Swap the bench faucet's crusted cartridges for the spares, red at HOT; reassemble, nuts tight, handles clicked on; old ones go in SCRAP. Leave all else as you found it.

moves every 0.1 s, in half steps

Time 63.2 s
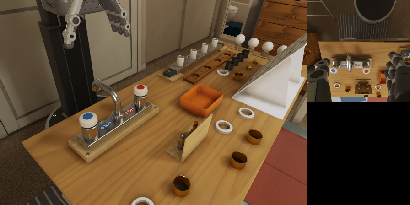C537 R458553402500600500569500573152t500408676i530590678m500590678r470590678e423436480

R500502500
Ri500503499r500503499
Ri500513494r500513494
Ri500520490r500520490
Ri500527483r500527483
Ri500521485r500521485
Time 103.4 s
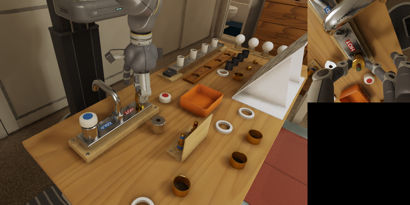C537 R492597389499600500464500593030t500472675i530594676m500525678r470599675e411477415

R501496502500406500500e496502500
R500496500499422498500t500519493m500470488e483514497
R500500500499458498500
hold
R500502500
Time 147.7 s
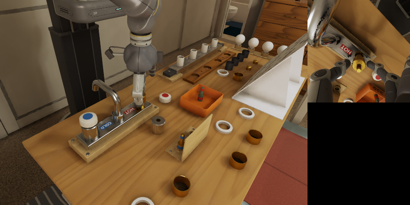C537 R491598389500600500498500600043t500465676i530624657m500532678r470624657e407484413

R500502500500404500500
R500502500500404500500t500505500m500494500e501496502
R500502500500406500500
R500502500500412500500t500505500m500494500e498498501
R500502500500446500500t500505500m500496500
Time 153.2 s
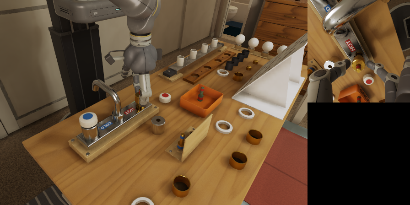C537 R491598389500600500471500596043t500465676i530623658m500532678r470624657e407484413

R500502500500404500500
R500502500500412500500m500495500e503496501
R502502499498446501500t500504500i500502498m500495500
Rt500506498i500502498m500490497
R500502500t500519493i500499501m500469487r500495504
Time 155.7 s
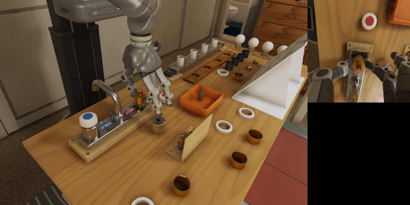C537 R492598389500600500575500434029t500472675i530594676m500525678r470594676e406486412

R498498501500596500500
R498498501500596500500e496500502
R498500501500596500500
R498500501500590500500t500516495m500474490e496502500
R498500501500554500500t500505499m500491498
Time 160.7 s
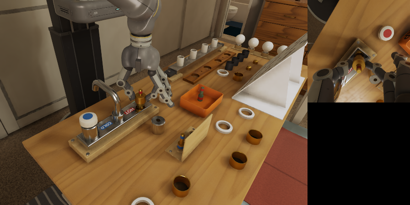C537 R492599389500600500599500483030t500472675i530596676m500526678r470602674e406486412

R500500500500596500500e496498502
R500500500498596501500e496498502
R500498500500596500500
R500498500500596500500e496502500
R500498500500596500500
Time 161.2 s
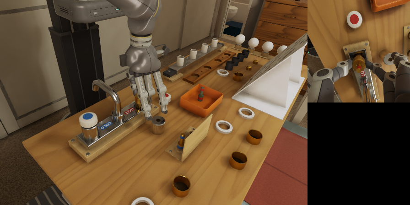C537 R492599389500600500545500411030t500472675i530596676m500526678r470602674e406487412

R500498500500596500500e496502500
R500498500500590500500t500516494i500499500m500474490r500505497
R500500500500554500500t500506499m500491498r500502499
Rt500499500i500501500m500501500r500500501
Rt500498500i500501500m500502500r500499501
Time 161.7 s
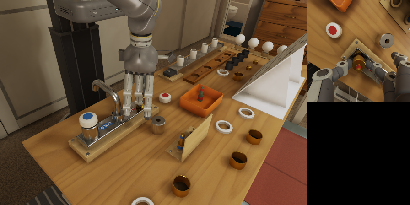C537 R492598389500600500495500400033t500471676i530596676m500528678r470602674e406487412

R500502500500492500500t500497500m500503500
R498502501500458500500t500497500m500503500r500498501e496500502
R498502501500422500500t500497500i500505497m500503500r500504498
R500502500500406500500i500509495r500508495e501494502
R500502500500404500500t500498500i500516490m500502500r500514491
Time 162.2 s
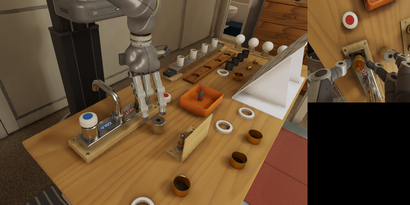C537 R492598389500600500552500415041t500467676i530603673m500531678r470607671e405487412

R500502500500404500500i500516490e503496501
R500502500500404500500i500516489r500507494
R500502500500404500500i500512491r500505496e503496501
R500502500501404502500i500508493r500506496
R500502500501406502500e503496501
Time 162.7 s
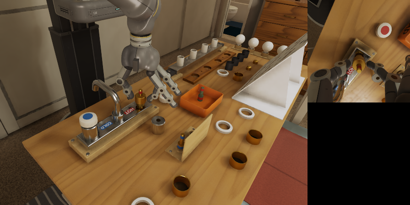C537 R491598389500600500600500491043t500466676i530623659m500532678r470616665e406486412

R500502500500406500500r500505495
R500502500500404500500i500502499r500508493e499496503
R500502500500404500500
R500504500500404500500e501496502
R500502500500404500500
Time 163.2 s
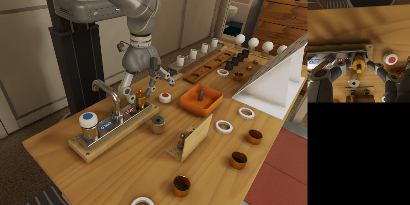C537 R491599389500600500566500575043t500466676i530625657m500532678r470624657e407485412

R500502500500404500500e500496500
R500502500498406501500
R500502500498406501500e501496502
R501502502500404500500
R500502500500404500500e500500500
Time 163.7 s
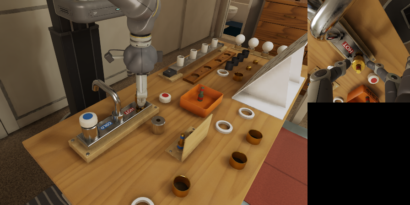C537 R491599389500600500479500598043t500466676i530625657m500532678r470624657e407484413

R502500499500404500500t500506500m500494500
R500502500500404500500m500495500e501498502
R500502500500412500500t500513496i500497502m500480494r500497503
R500502500500446500500t500505500i500499500m500495500r500501500
Rt500509497i500499501m500487496r500499501
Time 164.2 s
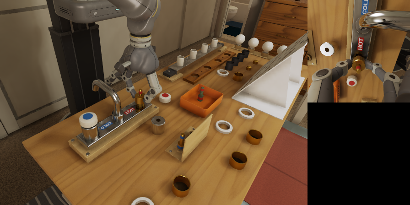C537 R491599389500600500420500560033t500471676i530623658m500527678r470624657e407484413

Rt500524491i500496504m500465485r500497503
Rt500537482i500493506m500447468r500493506
R500500500500508500500t500539480i500492506m500445465r500491507
R501500502500542500500t500539480i500492506m500445465r500491507e497502499
R500500500500578500500i500492506r500492506
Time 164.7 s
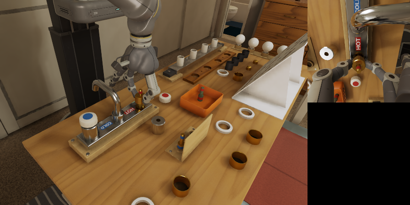C537 R491599389500600500436500577029t500473675i530614666m500525677r470614666e407484412

R500500500500594500500i500492505r500492505e494500501
R500498500500596500500i500492505r500494504
R500498500500596500500i500492505r500495503e496498502
R500500500498596501500i500492505r500495503
R500498500497596499500e496498502
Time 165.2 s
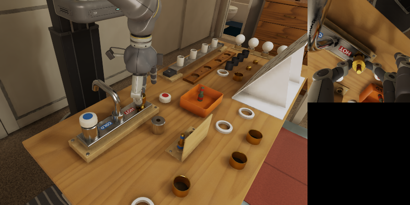C537 R491599389500600500524500597029t500473675i530601674m500525677r470604672e407485412

R500498500499596498500
R500498500500596500500t500538481r500497501e496498502
R500498500500596500500
R500498500498596501500r500497501e498498501
R500498500498596501500r500496502
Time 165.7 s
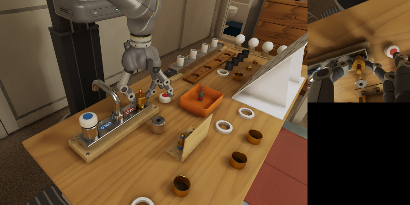C537 R491599389500600500592500538029t500473675i530599675m500525677r470600674e406486412

R500498500500596500500r500495502e498498501
R500498500500596500500
R500498500500596500500e498500501
R500498500500596500500
R499498498500596500500e498500501
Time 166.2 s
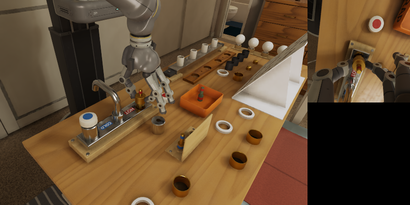C537 R492599389500600500586500448029t500473675i530599675m500525677r470595676e406486412

R499498498500596500500
R499498498500596500500e498500501
R499498498501596502500
R500498500500598500500e497502499
R500498500500590500500
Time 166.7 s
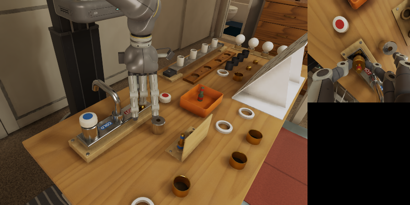C537 R492599389500600499510499401028t500473675i530599675m500525677r470595676e405487412

R500498500500556500500
R500498500
hold
hold
Rt500520493m500468487
Rt500501500m500499500
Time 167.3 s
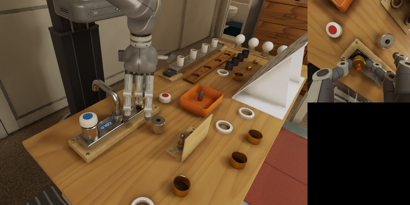C537 R492599389500600499496499400029t500472675i530599675m500525678r470595676e405487412

Rt500499500m500501500
Rt500498500m500502500
R500502500t500497499m500502499
R500500500t500493500i500507496m500507500r500508496
R500488500t500492500i500514491m500507500r500517491
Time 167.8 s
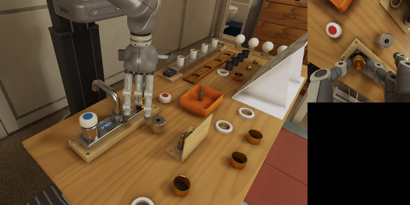C537 R492598389500600499495499400041t500466675i530603673m500531678r470599674e405487412

R500474500500498500500t500495500i500519487m500505500r500517490e493486508
R499454503500476500500t500494500i500517488m500506500r500516489e491476513
R500442500501450502500i500512491r500514490e493466517
R504450494501434502500e502472513
R512468488502426499500i500503497r500506495e507484505
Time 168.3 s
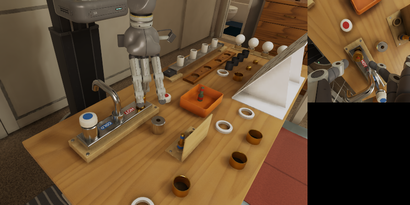C537 R492585388500600499535499406055t500460675i530623658m500538678r470623659e404481415

R517488476500420500500e518498496
R521500470501416502500i500502498r500502498e526508490
R523508469501414502500i500504496e528512489
R522512467500414500500r500504496e526512490
R521514470500414500500e525516488
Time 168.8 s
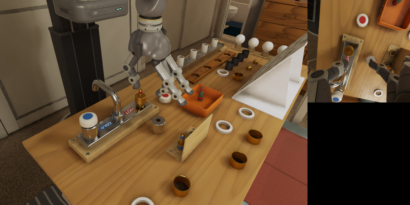C537 R498585380500600500592500461055t500459675i530622660m500538678r470622659e410483413

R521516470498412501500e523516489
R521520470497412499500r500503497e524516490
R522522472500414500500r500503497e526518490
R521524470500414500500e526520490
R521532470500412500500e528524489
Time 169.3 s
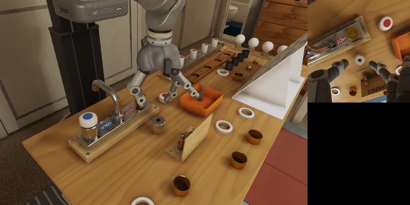C537 R504591371500600501590500544055t500459675i530622660m500538678r470621660e418489409

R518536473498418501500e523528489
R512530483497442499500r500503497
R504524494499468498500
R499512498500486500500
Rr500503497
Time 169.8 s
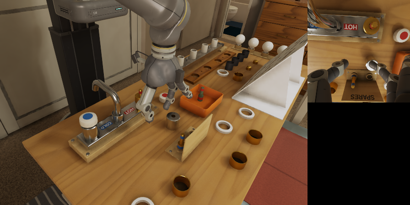C537 R506597368500600500566500575055t500459675i530622660m500538678r470620661e422494407

hold
Rr500503497
R504502500499496498500r500503497
R516500506499478498500r500503497
R527498514500458500500r500503497
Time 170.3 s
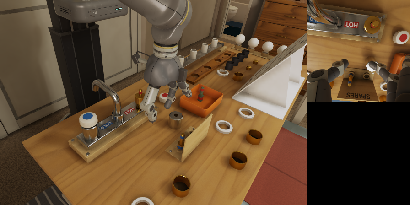C537 R508596369500600500556500583055t500459675i530622660m500538678r470617664e423494407

R537496517498434501500e529498499
R545496518498414501500r500505496e533502499
R545498520500410500500e535504499
R541500520500418500500r500506495
R528508513500442500500r500505496
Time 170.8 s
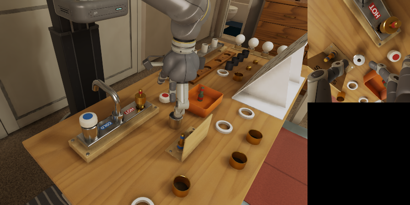C537 R520596374500600500484500599055t500459675i530622660m500538678r470621660e432494407

R516510506500468500500r500504496
R508508503500488500500
hold
hold
R496500511500528500500
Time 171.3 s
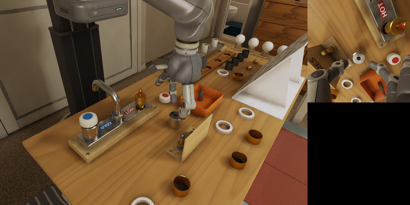C537 R521597375500600500478500597055t500459675i530622660m500538678r470624657e434495407

R492498520500558500500e485494501
R490496525500574500500e480494501
R491498527500584500500e484488503
R493498523500588500500e488488503
R493496523502588499500e486492503
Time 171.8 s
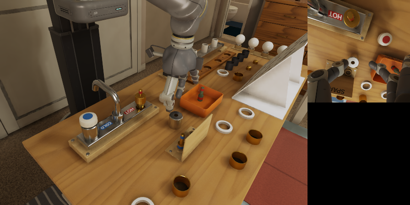C537 R519595382500600499552501585055t500459675i530622660m500538678r470624657e430493407

R493496521502588499500e486492503
R493496521500590500500e487494502
R494496519500590500500
R494496519500590500500
R494494516500590500500e488490503
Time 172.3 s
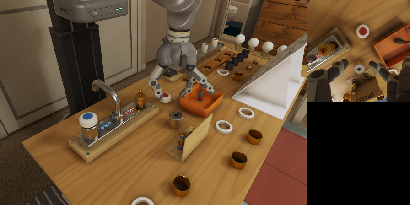C537 R517594387500600499599500515055t500459675i530622660m500538678r470624657e427490408

R495492513502590499500e489498501
R497494504502592499500e494498501
R502496490500594500500
R506500481500594500500e506504499
R507502479500594500500e505510497
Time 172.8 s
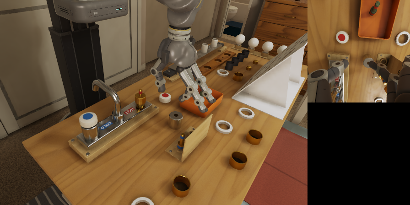C537 R517592386500600500572500431055t500459675i530622660m500538678r470624657e427491408

R506502479500596500500e505508497
R507504479499596498500e507508497
R507506477499596498500e507510497
R506508475500596500500e510510497
R507510477500598500500e512512497
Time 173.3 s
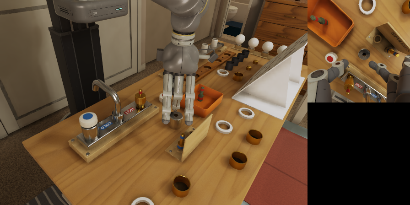C537 R519593379500600500486500401055t500459675i530622660m500538678r470624657e429494407

R508512476499598498500e511516495
R507516477499586498500e509514496
R506518484500570500500e507516497
R503516492500544500500e505510497
R501508497498518501500
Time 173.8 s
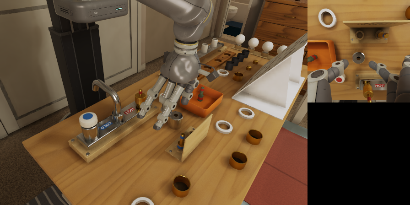C537 R521597375500600500429500430055t500459675i530622660m500538678r470624657e432498406

R500502500
hold
hold
R502514499
R502528499
